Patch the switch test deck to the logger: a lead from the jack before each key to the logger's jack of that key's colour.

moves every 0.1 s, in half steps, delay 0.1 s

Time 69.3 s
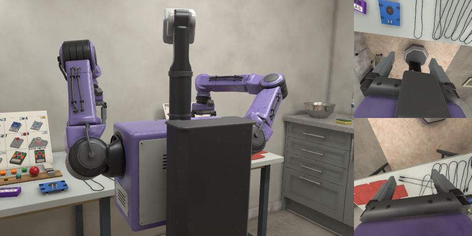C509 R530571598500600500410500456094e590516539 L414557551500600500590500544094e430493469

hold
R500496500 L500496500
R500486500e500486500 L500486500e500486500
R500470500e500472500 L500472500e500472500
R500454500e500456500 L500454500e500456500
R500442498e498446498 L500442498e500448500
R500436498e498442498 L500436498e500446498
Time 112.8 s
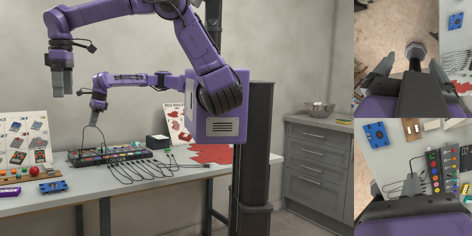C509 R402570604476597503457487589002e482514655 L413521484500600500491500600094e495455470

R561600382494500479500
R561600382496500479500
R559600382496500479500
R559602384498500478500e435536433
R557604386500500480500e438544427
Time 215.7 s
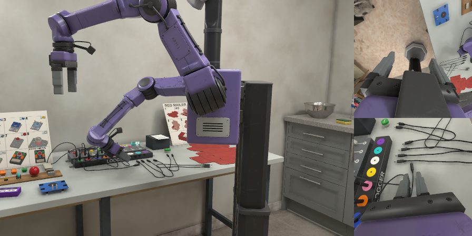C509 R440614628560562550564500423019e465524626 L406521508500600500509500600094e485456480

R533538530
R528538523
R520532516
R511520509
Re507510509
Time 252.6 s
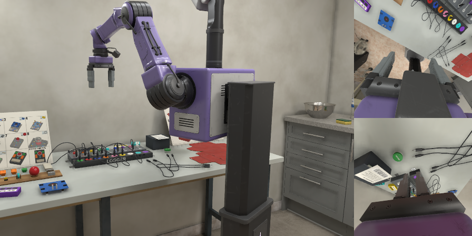C509 R495591688460591488529500404019e590516662 L417521592500600500565500576094e464455524

R487520324506492481500e481496506
R487522324506492483500e461492510
R489522324506492483500e438484513
R489524324504494482500e416478515
R489526324504494482500e392478512
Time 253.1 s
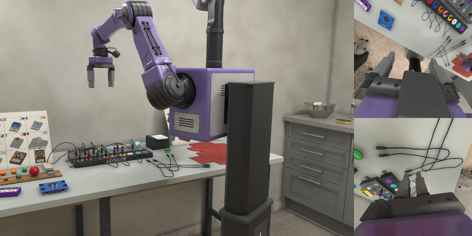C509 R492595651473596491536501407019e585514663 L417521592500600500565500576094e464455524

R489528326506494483500e363482503
R489530328508494481500e338484490
R488532330508496481500e322490472
R489536342508496479500e323498459
R491538362508498479500
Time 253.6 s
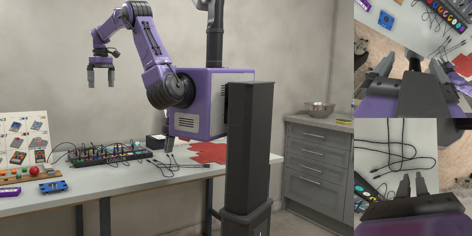C509 R490601615487599495540501408019e556509663 L417521592500600500565500576094e464455524

R493532397506498483500
R495526431506498487500
R498516466
R500508486500500496500
hold
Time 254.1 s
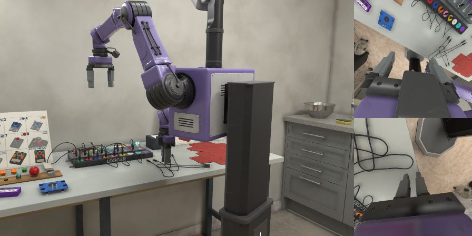C509 R488607594499600500541501409019e531510653 L416521592500600500565500576094e464455524

R502500500
hold
hold
R510524505500508500506
R517550508500516500500e502530504
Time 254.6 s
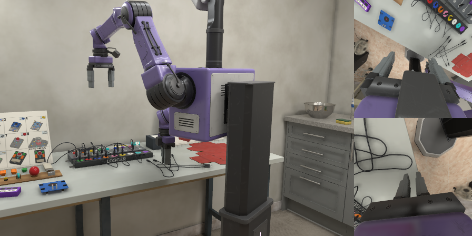C509 R488608593500600500541500409019e530511653 L417521592500600500565500576094e464455524

R525572513500522500500e505548507
R525574513500522500500e505548507
R519566510500516500500e504544502
R510552505500510500500
R504536500
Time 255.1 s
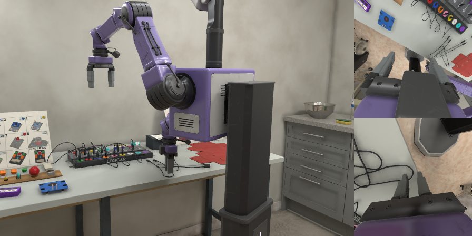C509 R492620596500600500529500404025e531519654 L417521592500600500564500576094e464455523

R500522500
hold
R500504500500500500475
hold
hold
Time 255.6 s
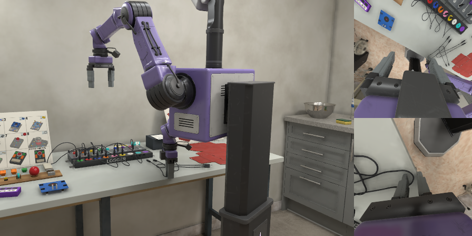C509 R493625596500600500527500404016e530522653 L417521592500600500565500576094e464455523

hold
R500496500
R498476504
R495448510
R492414517e528442517
